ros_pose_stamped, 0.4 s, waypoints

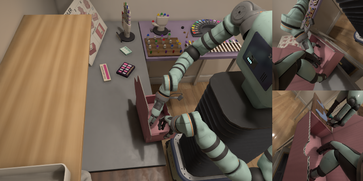R 447 -5 15, 15 -9 -98, 55 83 1, 63, tips 12 2 105, 16 77 105, 4 78 105. L 429 113 95, 29 16 -94, -13 98 13, 30, tips 13 -18 105, 18 -61 105, 3 -60 105. Base. Camera 625 476 837, -11 -62 -77, -99 11 5
right_pose: {position: {x: 0.4471, y: -0.0049, z: 0.0148}, orientation: {x: 0.287, y: 0.954, z: -0.020, w: 0.086}}
right_gripper: {position: 0.0630}
right_thumb: {thumb_x: 0.0117, thumb_y: 0.0018, thumb_z: 0.1045}
right_index: {index_x: 0.0165, index_y: 0.0774, index_z: 0.1052}
right_middle: {middle_x: 0.0036, middle_y: 0.0776, middle_z: 0.1051}
left_pose: {position: {x: 0.4286, y: 0.1125, z: 0.0951}, orientation: {x: -0.054, y: 0.984, z: 0.073, w: 0.153}}
left_gripper: {position: 0.0298}
left_thumb: {thumb_x: 0.0132, thumb_y: -0.0182, thumb_z: 0.1048}
left_index: {index_x: 0.0180, index_y: -0.0608, index_z: 0.1052}
left_middle: {middle_x: 0.0033, middle_y: -0.0603, middle_z: 0.1054}
base: {forward: 0.0000, left: 0.0000, turn_left: 0.000}

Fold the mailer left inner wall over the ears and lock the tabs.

right_pose: {position: {x: 0.4474, y: -0.0070, z: 0.0058}, orientation: {x: 0.287, y: 0.954, z: -0.024, w: 0.084}}
right_gripper: {position: 0.0631}
right_thumb: {thumb_x: 0.0127, thumb_y: 0.0021, thumb_z: 0.1049}
right_index: {index_x: 0.0180, index_y: 0.0770, index_z: 0.1053}
right_middle: {middle_x: 0.0037, middle_y: 0.0769, middle_z: 0.1051}
left_pose: {position: {x: 0.4303, y: 0.1219, z: 0.0876}, orientation: {x: -0.062, y: 0.995, z: 0.070, w: 0.030}}
left_gripper: {position: 0.0292}
left_thumb: {thumb_x: 0.0134, thumb_y: -0.0187, thumb_z: 0.1042}
left_index: {index_x: 0.0181, index_y: -0.0604, index_z: 0.1056}
left_middle: {middle_x: 0.0033, middle_y: -0.0605, middle_z: 0.1055}
